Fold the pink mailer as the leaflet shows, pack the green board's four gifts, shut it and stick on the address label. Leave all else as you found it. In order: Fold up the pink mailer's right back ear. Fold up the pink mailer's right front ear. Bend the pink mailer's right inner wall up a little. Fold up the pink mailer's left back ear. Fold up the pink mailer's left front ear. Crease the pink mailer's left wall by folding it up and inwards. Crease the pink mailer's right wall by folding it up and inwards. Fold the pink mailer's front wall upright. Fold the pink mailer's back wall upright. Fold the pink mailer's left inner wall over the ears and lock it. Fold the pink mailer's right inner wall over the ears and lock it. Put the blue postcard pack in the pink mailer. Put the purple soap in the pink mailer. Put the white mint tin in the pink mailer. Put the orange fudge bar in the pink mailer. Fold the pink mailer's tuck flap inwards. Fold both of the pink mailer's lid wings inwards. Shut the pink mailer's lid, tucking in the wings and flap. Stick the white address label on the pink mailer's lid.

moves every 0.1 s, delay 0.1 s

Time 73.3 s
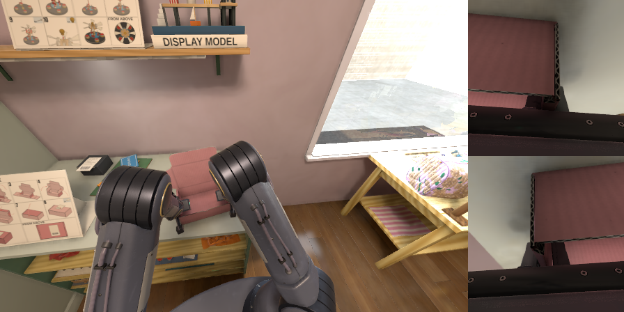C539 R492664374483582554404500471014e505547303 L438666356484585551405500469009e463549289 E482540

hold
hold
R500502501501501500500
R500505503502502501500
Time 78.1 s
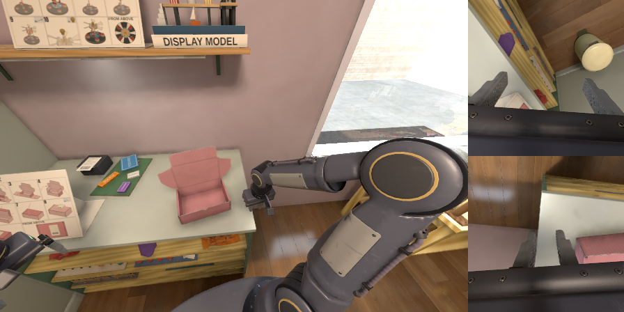C539 R525640340496599510405499470028e564532286 L376614274489599505460500409110e422535209 E482540

L459481449499485501500e505503487
R501500500 L458481449499484501500e504502492
L464483455500486501500
L479489474500492501500
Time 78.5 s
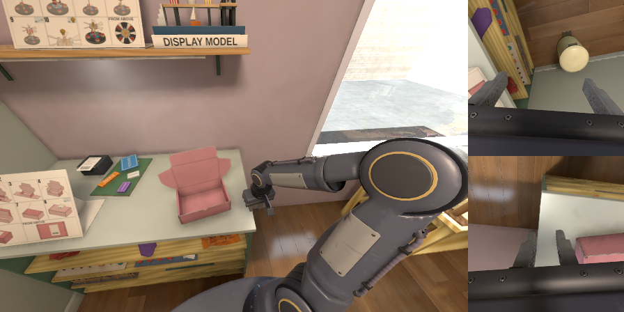C539 R525640340496599511405499470028e564532286 L358606252488599502483500401110e425537203 E482540

L494496493
hold
hold
hold
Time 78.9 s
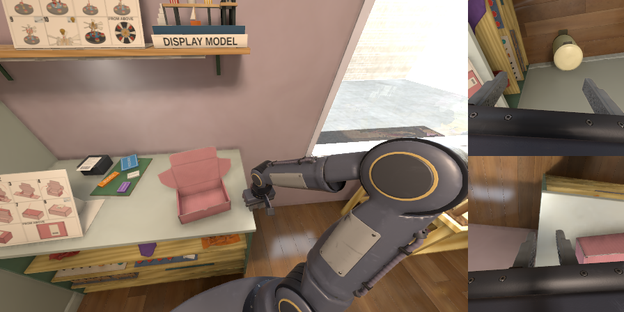C539 R525640340496599511405499470028e564532286 L354604248488599501487500401110e425537203 E482540

hold
R501500500
L501499501
hold
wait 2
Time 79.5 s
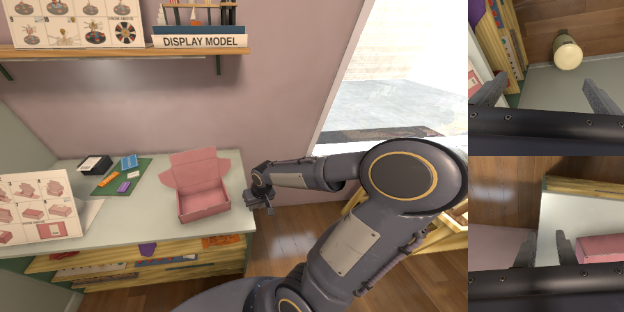C539 R525640340496599511405499470028e564532286 L354604249487599501487500401110e425536203 E482540

hold
B499502496
B498505489
B497508482
B496512475
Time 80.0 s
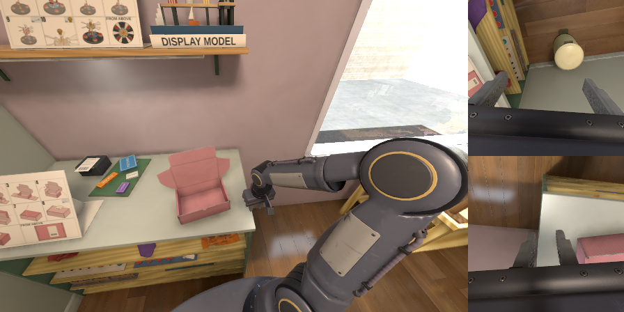C539 R525640340496599510405499470028e563532286 L354604249487599501487500401110e425536203 E482540

B494515469
B493518461
B492520456
B492523449
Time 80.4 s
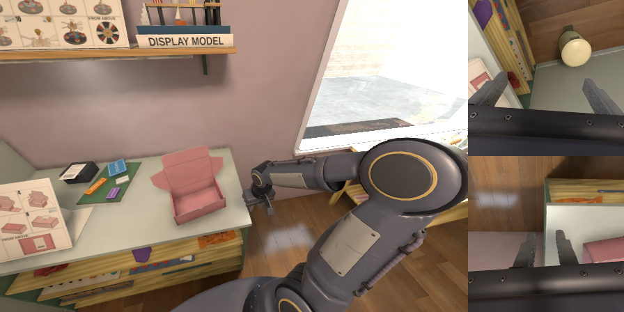C539 R525640340496599511405499470028e564532286 L354604249487599501487500401110e425536203 E482540

B491526444
L500500499 B490528439
B489531434
B488533430
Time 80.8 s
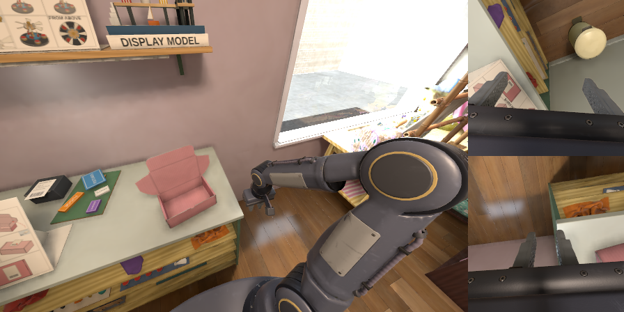C539 R525640340496599511405499470028e564532286 L354604249487599501487500401110e425536203 E482540

B488534428
B488535425
B488537420
B488537420
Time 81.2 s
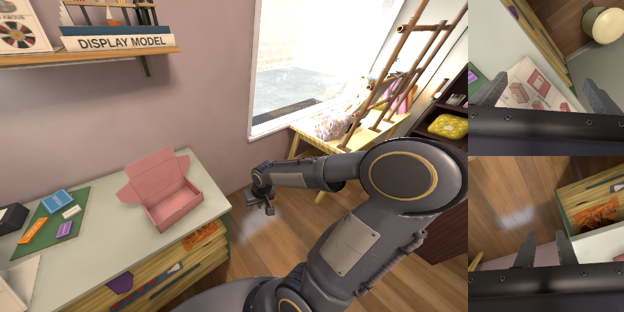C539 R525640340496599511405499470028e563532286 L354604248487599501487500401110e425536203 E482540

B487538418
B487539416
B487539417
B487539417
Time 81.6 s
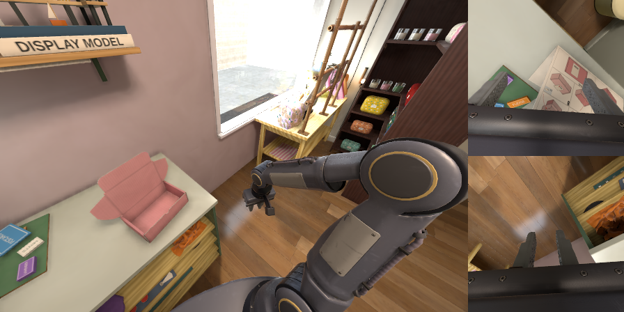C539 R525640340496599511405499470028e563532283 L354604249487599501487500401110e422536204 E482540

B487537420
B488536422
B488535424
B488535426
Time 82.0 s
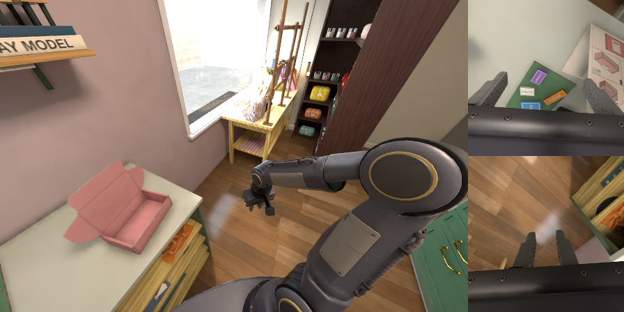C539 R525640340496599511405499470028e564532286 L354604249487599501487500401110e425536204 E482540

B489533430
B490531434
B490527441
B491525445
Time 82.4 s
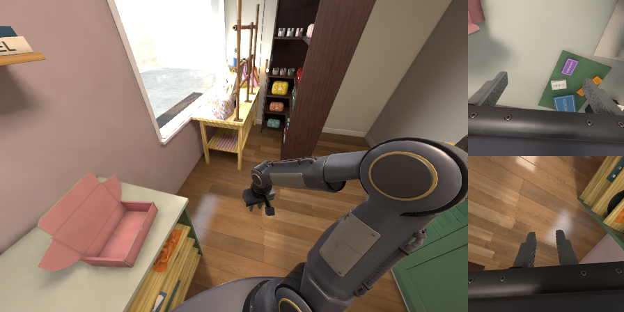C539 R525640340496599511405499470028e564532286 L354604249487599501487500401110e426536204 E482540

R502500500 B491523449
B492520456
B493517463
B495514470
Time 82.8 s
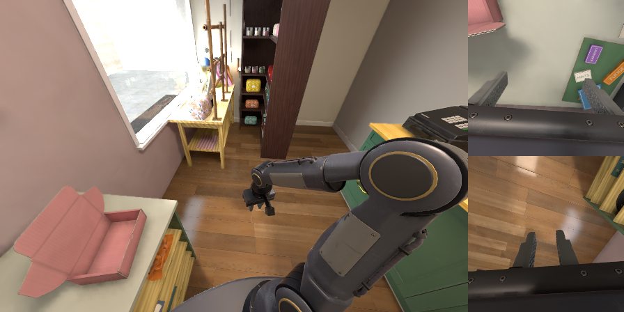C539 R525640340496599511405499470028e564532286 L354604249487599501487500401110e425536203 E482540

B496512475
B497508483
B498504490
hold
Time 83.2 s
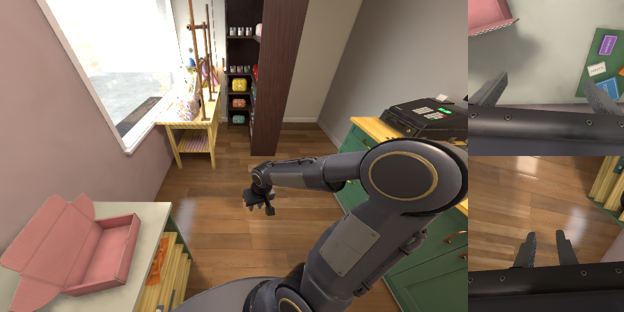C539 R526640340496599511405499470028e564532286 L354604249487599501487500401110e426536203 E482540

hold
hold
hold
hold
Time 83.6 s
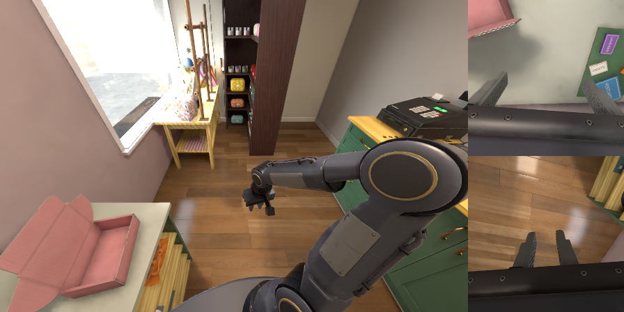C539 R525640340496599511405499470028e564532286 L354604249487599501487500401110e425536203 E482540

E509501
E531502
E561505
E593507
E621509
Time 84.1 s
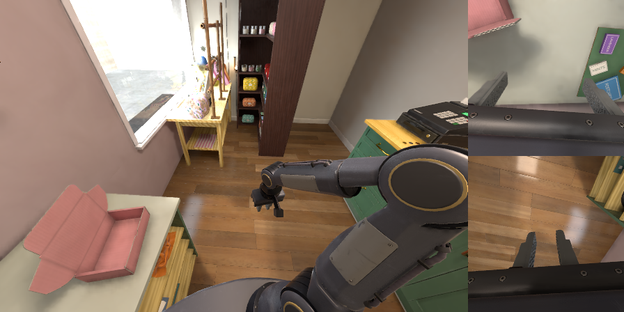C540 R538640337497599511402499481028e570532279 L357604265488599503476500403110e423536212 E489541

E641510
E652511
E653512
E644511
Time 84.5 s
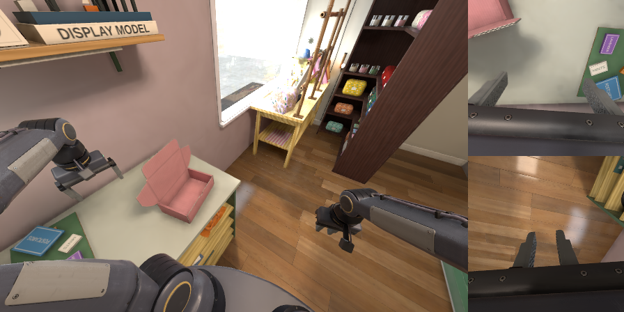C542 R591639301504599511407499538028e586531235 L401603339491599509427500432110e427535259 E522543

E625510
E599507
E565505
hold
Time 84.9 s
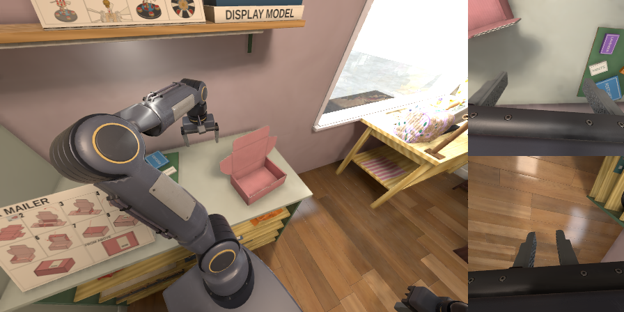C545 R616638242509599507443499582028e576530189 L478602378497599513401500483110e456535297 E555546

hold
hold
hold
hold
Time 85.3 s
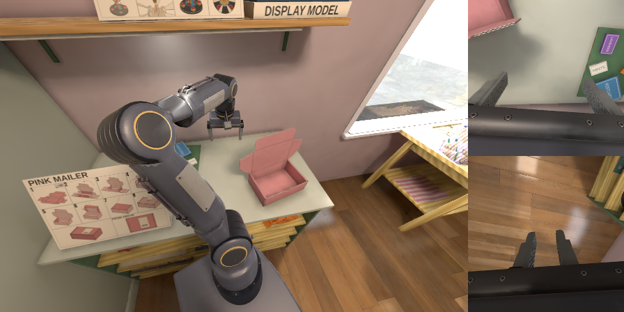C545 R617638229510599506453499588028e570530181 L495602380499599513400500495110e464534302 E562546

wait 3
L499499500
L498498502500498500500
L496497504500497501500e511495500
L494496506500497501500e516493500
L494496509500496501500e518493502
